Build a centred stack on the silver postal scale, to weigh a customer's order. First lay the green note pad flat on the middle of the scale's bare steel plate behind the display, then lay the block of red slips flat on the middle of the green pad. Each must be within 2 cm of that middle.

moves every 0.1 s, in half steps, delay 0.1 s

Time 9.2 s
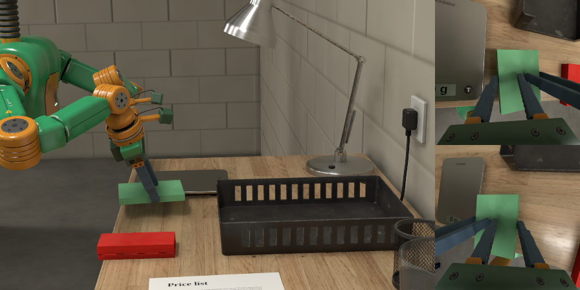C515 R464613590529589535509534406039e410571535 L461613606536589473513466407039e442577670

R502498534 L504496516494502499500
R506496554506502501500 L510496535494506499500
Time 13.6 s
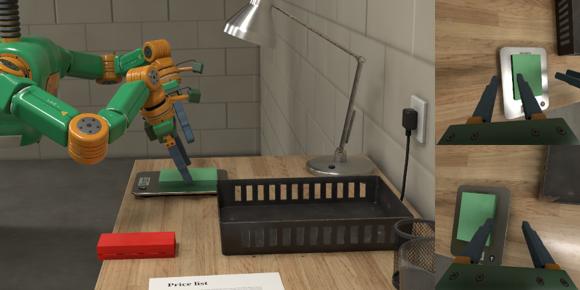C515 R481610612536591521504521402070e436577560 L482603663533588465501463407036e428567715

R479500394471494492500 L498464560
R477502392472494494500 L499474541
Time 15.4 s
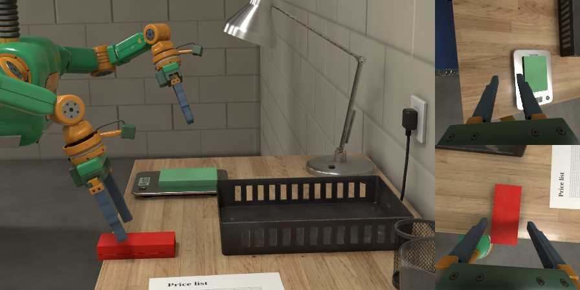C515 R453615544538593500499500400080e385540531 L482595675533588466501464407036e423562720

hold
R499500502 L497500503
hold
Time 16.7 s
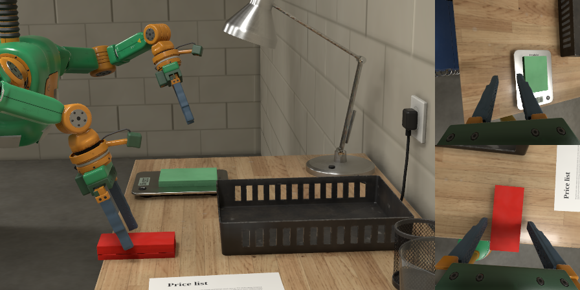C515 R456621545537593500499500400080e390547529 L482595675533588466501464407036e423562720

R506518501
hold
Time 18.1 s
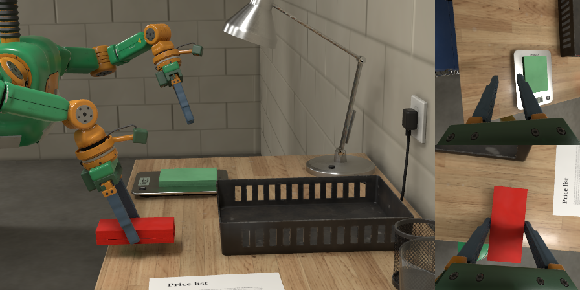C515 R458615545537593500499500400065e389545530 L482595675533588466501464407036e423562720

R498470500
R498490500
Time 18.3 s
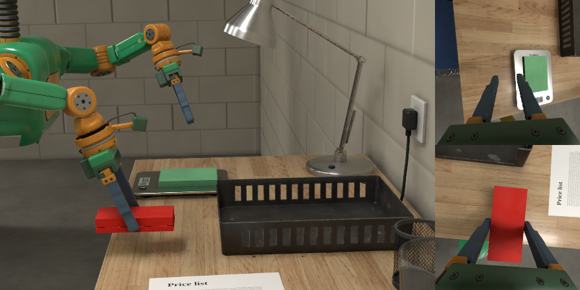C515 R458611545537593500500500400065e388544530 L482595675533588466501464407036e423562720

hold
hold
R501498512
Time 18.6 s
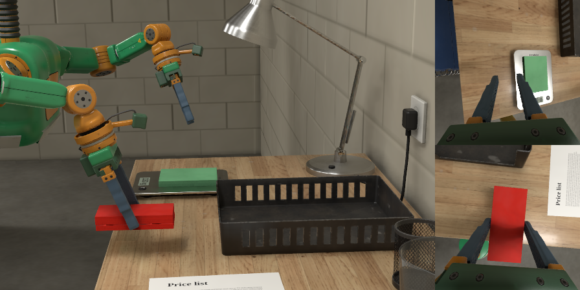C515 R458611545537593500500500400065e388544530 L482595675533588466501464407036e423562720

R502496528
R506494552
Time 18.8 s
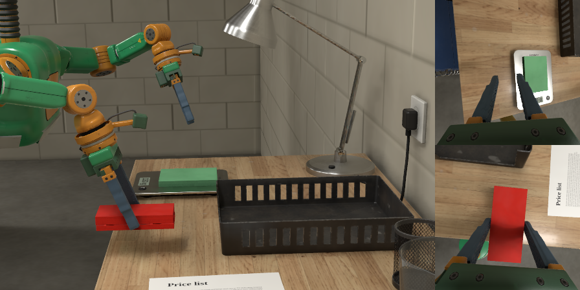C515 R458611547537593500499500400065e390545530 L482595675533588466501464407036e423562720

R509492572
R512492588
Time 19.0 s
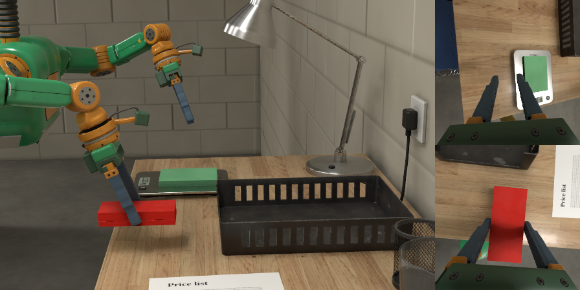C515 R459610551537593499499500400065e391547529 L482595675533588466501464407036e423562720

R515492597e586586517
R517492601e600582534
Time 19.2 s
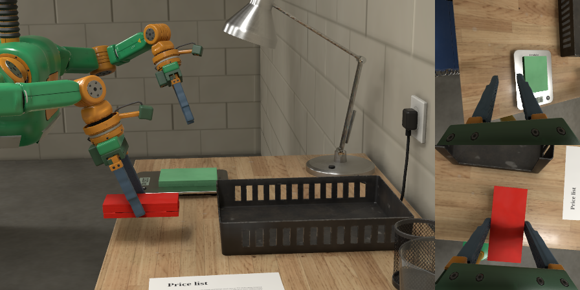C515 R461609562537593499499499400065e403560530 L482595675533588466501464407036e423562720

R518492603e607570553
R518494603e604552566
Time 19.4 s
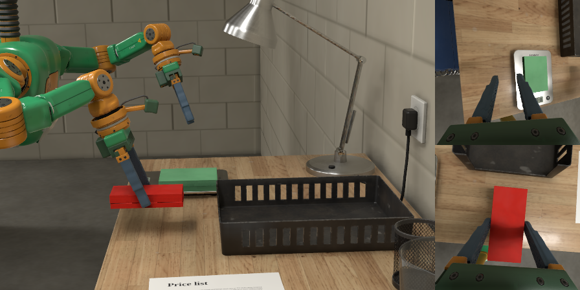C515 R463609573537593499499499400065e415567536 L482595675533588466501464407036e423562720

R518496603502500500500e595524570
R520500602e585498573
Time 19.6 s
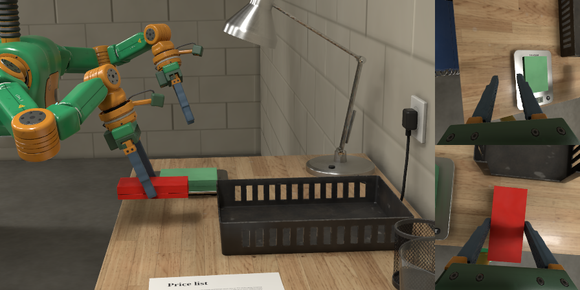C515 R465608581537593499499499400065e420570540 L482595675533588466501464407036e423562720

R519500600e575482573
R521502598e564472573
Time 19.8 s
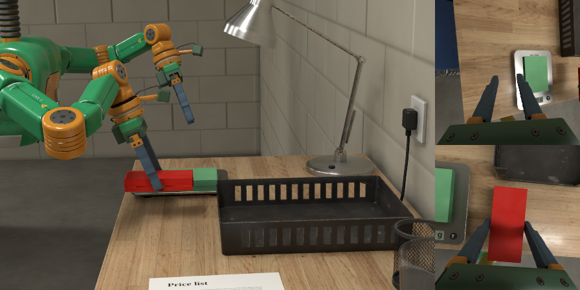C515 R468608595537593498498499400065e434569552 L482595675533588466501464407036e422562720

R523504597e555466577
R525506597e543474580
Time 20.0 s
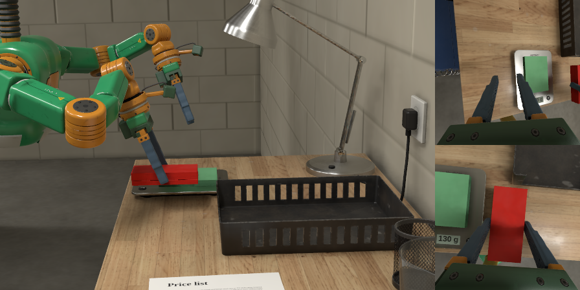C515 R471609606537593498498499400065e440565561 L482596675533588466501464407036e422562720

R527506596e531494589
R528506594e521500590
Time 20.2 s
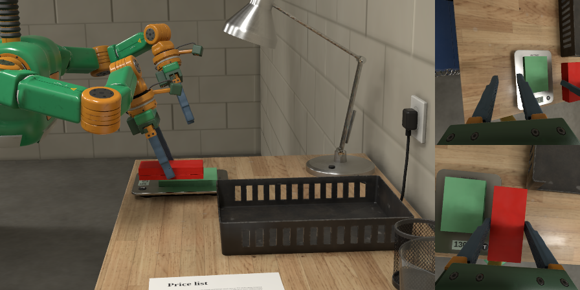C515 R474609616537593498498499400065e444564571 L482595675533588466501464407036e422562720

R525508591
R523508579
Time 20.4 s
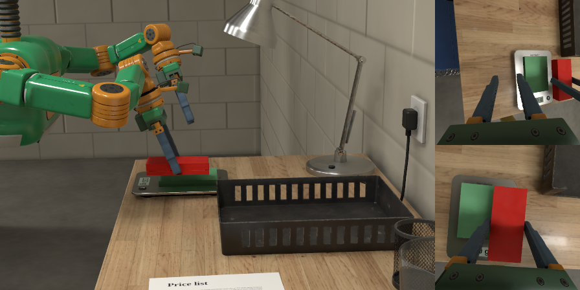C515 R477610624537593498498499400065e445564576 L482595675533588466501464407036e422562720

R519508563
R510504535501500498500
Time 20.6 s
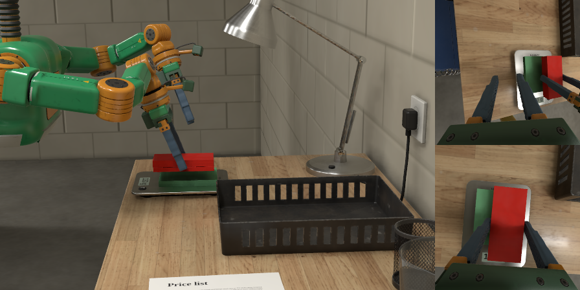C515 R480611635537593498498499400065e446563588 L482596676533588466501464407036e422562720

hold
hold
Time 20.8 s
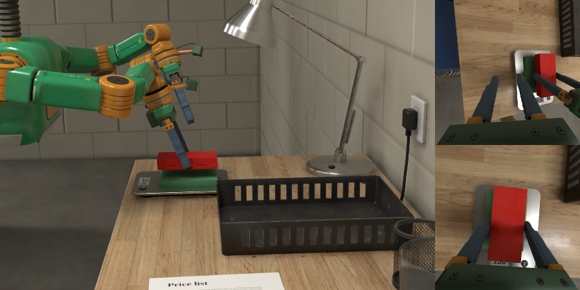C515 R481611638538593498498499400065e446563590 L482596676533588466501464407036e422562720

hold
hold
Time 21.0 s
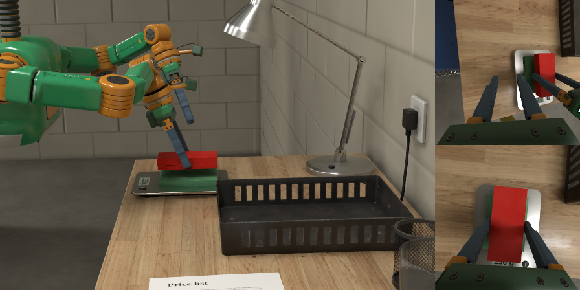C515 R481611638538593498498499400065e446563590 L482595675533588466501464407036e422562720

hold
R498500499
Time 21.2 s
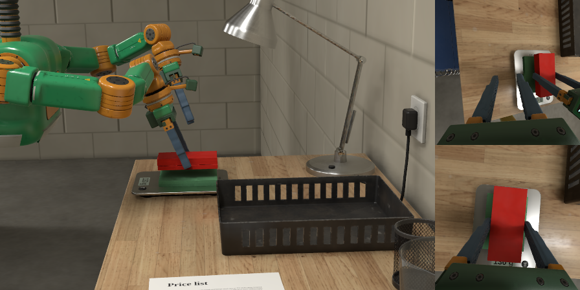C515 R481611638538593499498499400065e446563590 L482595675533588466501464407036e422562720

R499500496
hold
